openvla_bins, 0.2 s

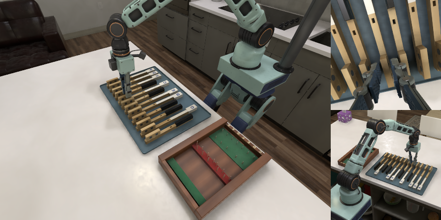R -175 -84 775, -5 72 70, 56 60 -58, 21. Base. Camera 562, -1 -69 -72

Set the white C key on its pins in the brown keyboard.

128 132 132 126 128 128 38 128 128 128
